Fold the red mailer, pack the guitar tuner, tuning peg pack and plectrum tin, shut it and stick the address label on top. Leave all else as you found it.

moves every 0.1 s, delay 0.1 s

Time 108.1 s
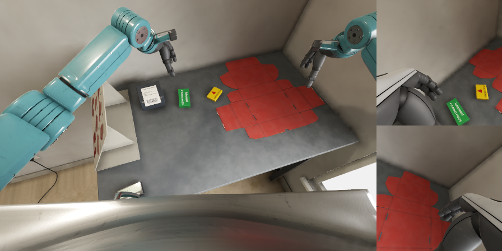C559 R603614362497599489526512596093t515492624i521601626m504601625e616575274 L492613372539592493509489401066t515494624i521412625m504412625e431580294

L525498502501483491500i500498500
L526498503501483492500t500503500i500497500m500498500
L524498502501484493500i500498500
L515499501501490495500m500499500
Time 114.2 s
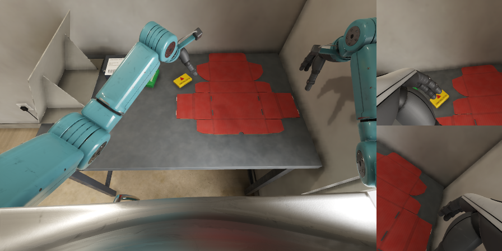C559 R603616360497599489526512596093t515492624i521601626m504601625e601591274 L504613371551586507534487407072t515497624i521410625m504410625e446590288

R500520500e500522501 L501521500e503524500
R500521500e501522501 L501522500e503524500
R500521500e501522501 L500521500e503525500
R500522500e501522501 L499521500e503525499
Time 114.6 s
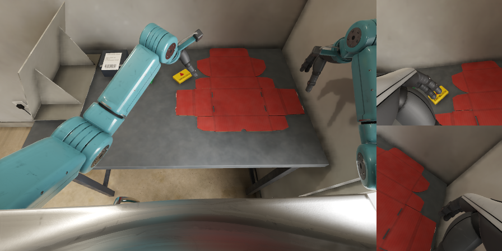C559 R604616358497599489526512596093t515492624i521601626m504601625e602592273 L504613370551586507534487407072t515497624i521410625m504410625e447592286

R500520500e501521501 L500520500e503524500
R500519500e501521502 L500519500e503523501
R500520500e501521502 L500520500e503524500
R500521500e501522501 L500521500e503524500
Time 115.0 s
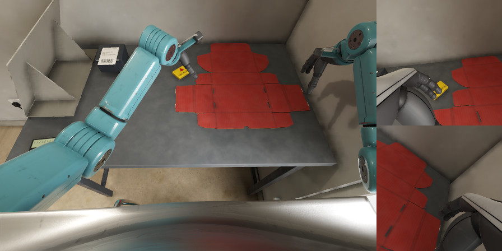C559 R604615356497599489526512596093t515492624i521601626m504601625e602592271 L504613368551586507534487407072t515497624i521410625m504410625e448593284

R500520500e501522501 L500521500e503524500
R500520500e501521502 L500520500e503524501
R500520500e502521502 L500520500e504524500
R500521500e502522501 L500520500e504525500
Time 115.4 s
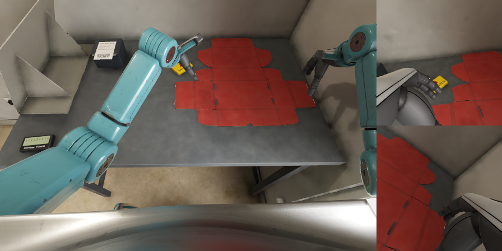C559 R604615354497599489526512596093t515492624i521601626m504601625e603593269 L504613366551586507534488407072t515497624i521410625m504410625e450595282

R500521500e502522502 L500521500e504526500
R500520500e502523502 L500520500e505526500
R500516500e502522503 L500516500e506525501
R500512500e502518503 L501512500e506521501
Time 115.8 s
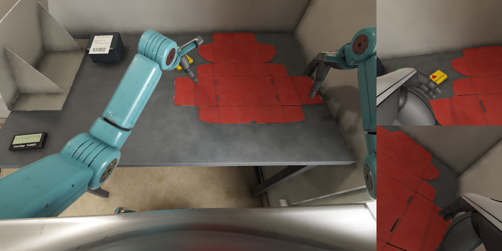C559 R604615351497599489526512596093t515492624i521601626m504601625e604593267 L504612363551586507534487407072t515497624i521410625m504410625e452596279

R500507500e502511502 L500507500e506513499
Le505505498
L500500499
R500500500
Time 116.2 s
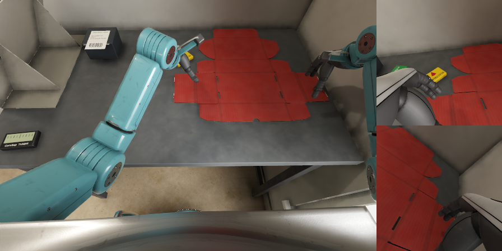C559 R604613350497599489526512596093t515492624i521601626m504601625e604591266 L505610362551586507534488407072t515497624i521410625m504410625e454596277

R500501500
hold
hold
L500500500e485496508
Le472492514
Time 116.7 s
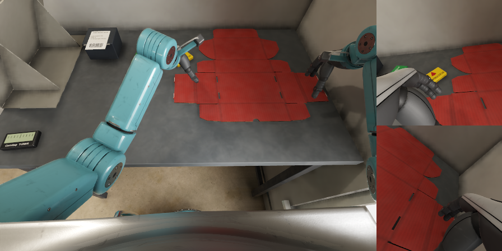C559 R604613350497599489526512596093t515492624i521601626m504601625e604592267 L505611362551586507534487407072t515497624i521410625m504410625e451595278

Le469488516
Le471485516
Le472482516
Le474480516
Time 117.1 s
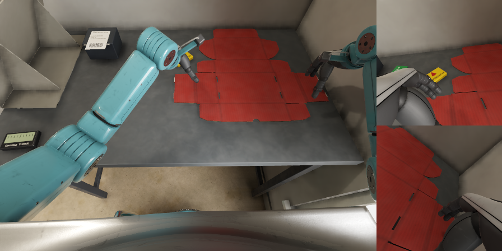C559 R604613350497599489526512596093t515492624i521601626m504601625e604592267 L505611362551586507534488407072t515497624i521410625m504410625e439589285

Le477478515
Le484483511
hold
hold
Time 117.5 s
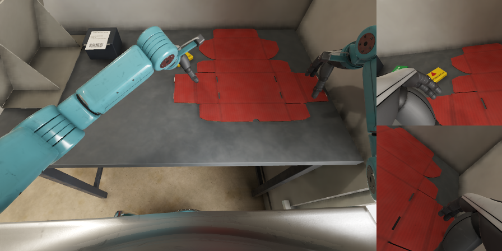C559 R604613350497599489526512596093t515492624i521601626m504601625e604592267 L504611362551586507534488407072t515497624i521410625m504410625e432583290

hold
R503508517 L503509511
R506516534 L507518522
R508520542 L509522527
